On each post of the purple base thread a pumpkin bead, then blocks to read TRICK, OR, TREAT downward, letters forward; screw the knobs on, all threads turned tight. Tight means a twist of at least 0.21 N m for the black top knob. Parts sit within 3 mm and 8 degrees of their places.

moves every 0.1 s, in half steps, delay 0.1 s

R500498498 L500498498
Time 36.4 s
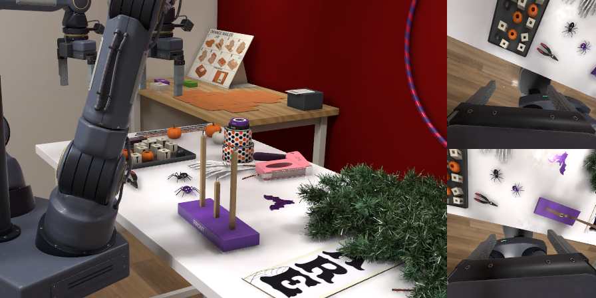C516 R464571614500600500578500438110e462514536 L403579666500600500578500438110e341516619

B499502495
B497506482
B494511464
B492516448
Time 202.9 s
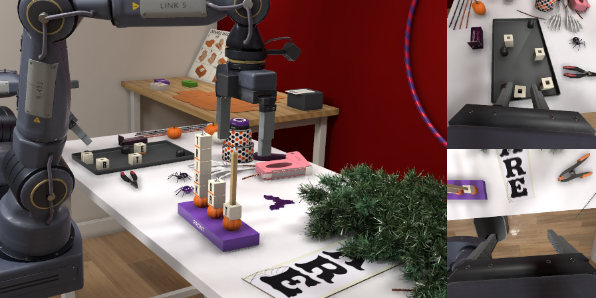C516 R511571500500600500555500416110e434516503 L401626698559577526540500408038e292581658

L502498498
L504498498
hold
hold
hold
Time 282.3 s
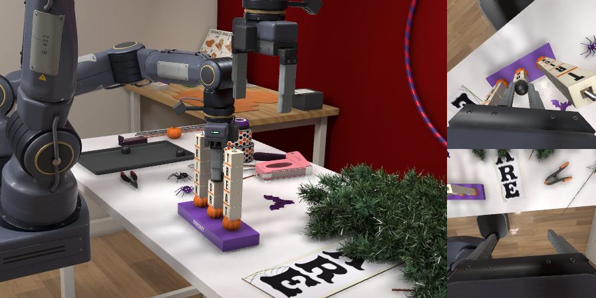C516 R518551490500600500555500416110e439495493 L500612581500600500517500598027e442556634

L498498502500518500500
hold
hold
L498498502500498500511
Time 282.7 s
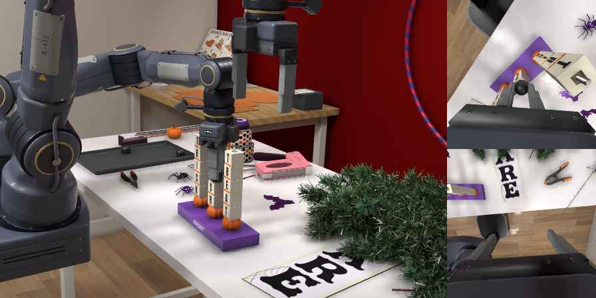C516 R518551490500600500555500416110e439496493 L500612581500600500536500593027e443558634

hold
hold
hold
L496498500
hold
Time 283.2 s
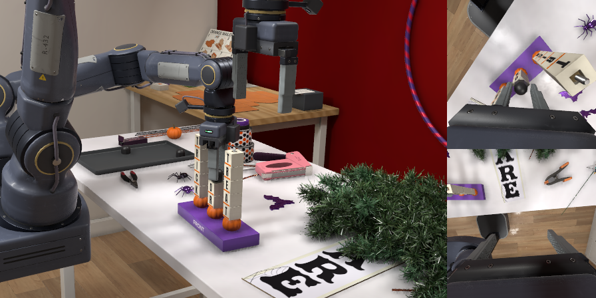C516 R518551490500600500555500416110e439496493 L500612581500600500536500593038e443557634

L496498500500498498500
L496498500500484498500
L496498500500464500500
L498498498500430500500
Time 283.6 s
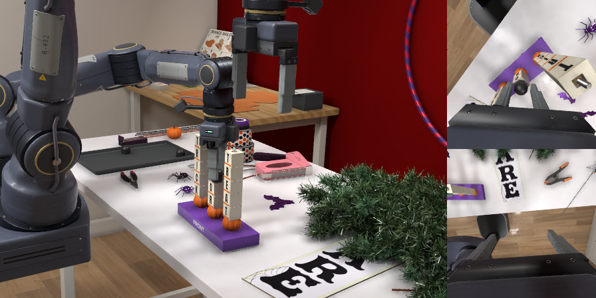C516 R518551490500600500555500416110e439496493 L500612581500600500529500596038e442557634

L498498500500400500500e500494496
L498498500500384500500
L496500500500382500500e500496498
L498498500500382498500
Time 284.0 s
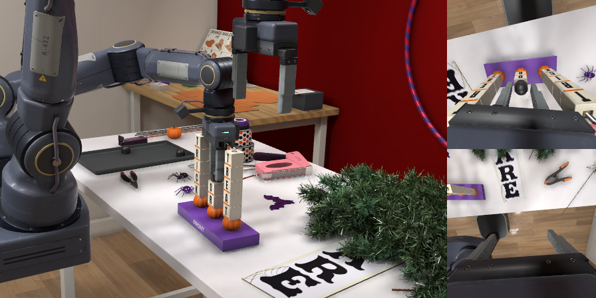C516 R518551490500600500555500416110e439496493 L500612581500600500461500592038e442555634

L496498500500382500500
L496498500500380500500e498488496
L498498500500382500500
L498498502500380500500e498492498
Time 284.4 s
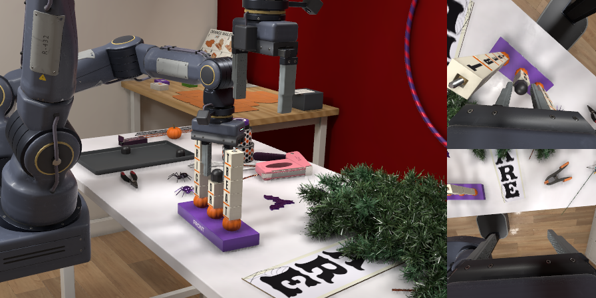C516 R518551490500600500555500416110e439496493 L500612581500600500406500533038e442553633

L498498502500382500500
L496498500500382500500
L496498500500384498500e498484494
L496498500500382498500
